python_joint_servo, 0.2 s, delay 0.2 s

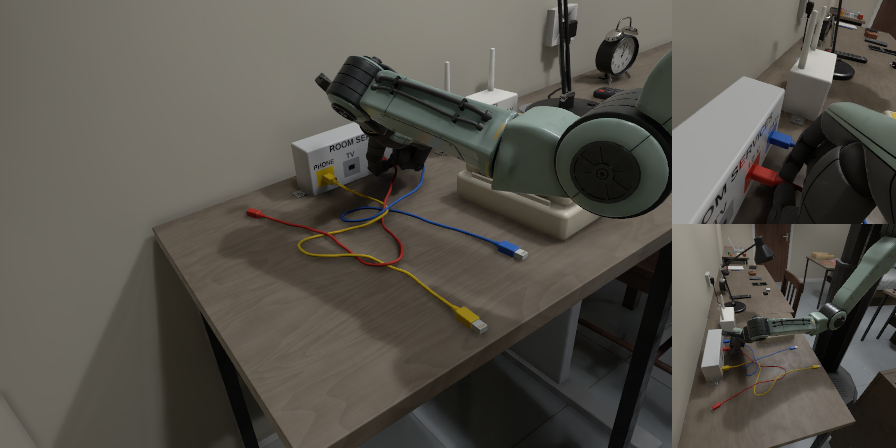R joints 63 28 71 -41 -85 108, 244 -648 779, 10 -40 -91, -96 -27 1, 0, tips 22 45 128, 25 63 131, 8 53 80, -13 50 71. Torso joints 588. Base. Camera 542 133 1172, -20 -84 -51, -95 29 -11
arm.servo_j([1.106, 0.490, 1.243, -0.724, -1.486, 1.877])
arm.gripper.move(0.000)
arm.move_thumb(0.022, 0.045, 0.128)
arm.move_index(0.025, 0.063, 0.131)
arm.move_middle(0.008, 0.053, 0.080)
arm.move_ring(-0.013, 0.050, 0.071)
torso.move(0.588)
base.move(0.000, 0.000, 0.000)

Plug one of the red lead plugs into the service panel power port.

arm.servo_j([1.111, 0.530, 1.172, -0.724, -1.460, 1.891])
arm.move_thumb(0.025, 0.067, 0.116)
arm.move_index(0.029, 0.043, 0.116)
arm.move_middle(0.008, 0.054, 0.077)
arm.move_ring(-0.013, 0.051, 0.068)
base.move(0.000, 0.000, 0.001)
